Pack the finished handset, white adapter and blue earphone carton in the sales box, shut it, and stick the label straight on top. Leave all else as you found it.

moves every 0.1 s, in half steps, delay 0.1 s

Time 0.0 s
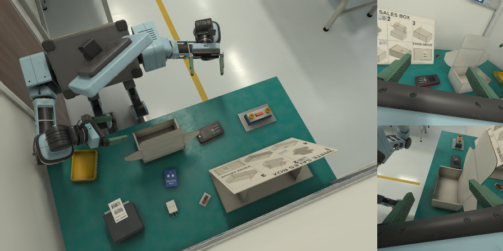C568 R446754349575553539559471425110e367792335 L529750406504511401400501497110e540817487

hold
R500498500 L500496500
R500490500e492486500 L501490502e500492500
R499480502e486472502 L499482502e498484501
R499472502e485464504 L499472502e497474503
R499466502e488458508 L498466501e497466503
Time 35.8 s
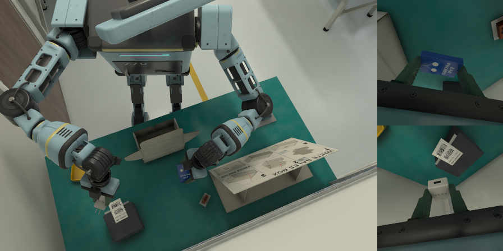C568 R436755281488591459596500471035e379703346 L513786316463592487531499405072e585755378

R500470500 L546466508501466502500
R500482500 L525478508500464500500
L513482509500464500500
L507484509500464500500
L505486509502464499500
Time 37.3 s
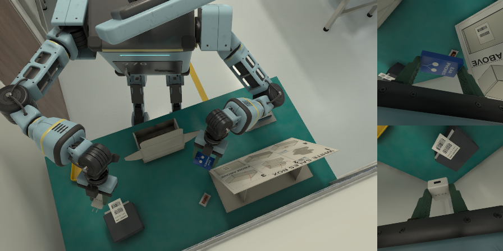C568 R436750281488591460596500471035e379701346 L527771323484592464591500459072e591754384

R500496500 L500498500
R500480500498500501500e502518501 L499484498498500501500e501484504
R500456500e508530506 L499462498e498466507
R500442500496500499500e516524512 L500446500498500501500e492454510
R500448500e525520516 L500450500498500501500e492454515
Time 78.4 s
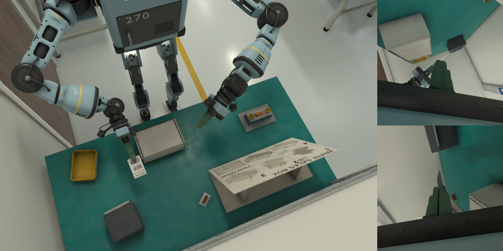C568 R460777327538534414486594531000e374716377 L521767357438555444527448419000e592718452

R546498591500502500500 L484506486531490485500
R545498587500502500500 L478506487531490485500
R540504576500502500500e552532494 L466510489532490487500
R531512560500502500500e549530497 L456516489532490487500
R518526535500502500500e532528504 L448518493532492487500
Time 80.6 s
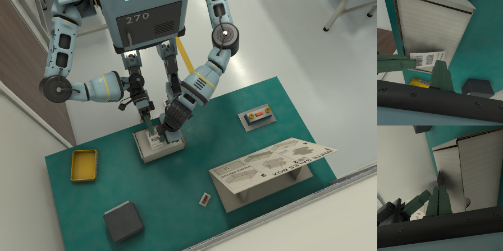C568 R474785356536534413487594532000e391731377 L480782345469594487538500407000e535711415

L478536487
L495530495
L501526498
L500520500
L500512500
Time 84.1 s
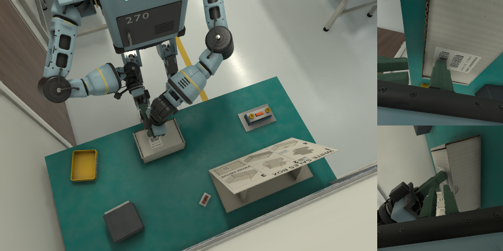C568 R469782369536534413487594532015e389733378 L470791357469594487538500408000e538713416

hold
hold
R476496490500500500540 L500482500500500500540
R449494481500500500540 L505458503500500500540
R424490473499500498536e420460510 L527438509500500500540
R410486469 L552436523500500500540
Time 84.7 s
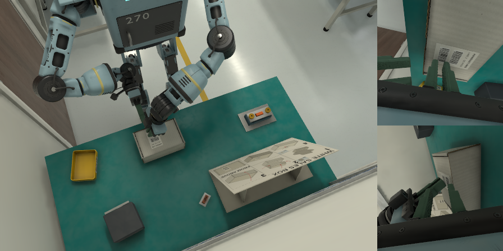C568 R464782366536534413487594532038e383731379 L471786357469594486538499408018e540710416

R418470473e396456535 L570438528500500500528e578446520
R433458481e405460541 L577444531e580450528
R456456489 L577448531
R476460496 L571454530
R491474498 L556462524
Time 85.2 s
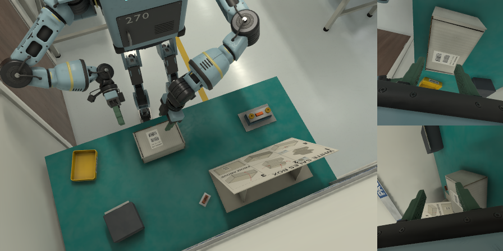C568 R444773361536534413487594532060e358719387 L489770364469594486538499408060e560696422

L540474516
R500500500 L521488507
hold
L500500500
hold
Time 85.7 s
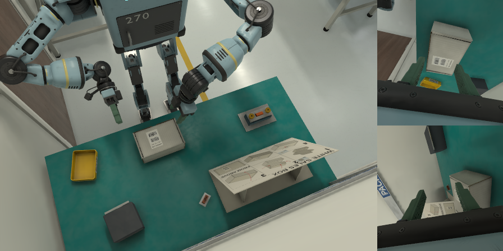C568 R443770361536534413487594532060e356717388 L498764368469594486538499408060e569693427

R500500500
hold
hold
hold
hold
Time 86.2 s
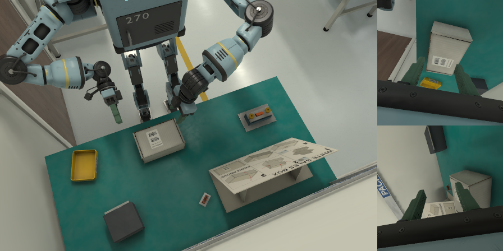C568 R443770361536534413487594532060e356717388 L498764368469594487538500408060e569693427

hold
hold
hold
hold
hold
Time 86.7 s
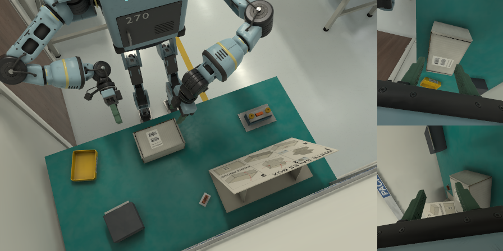C568 R443770361536534413487594532060e356717388 L498764368469594487538500408060e569693427

done
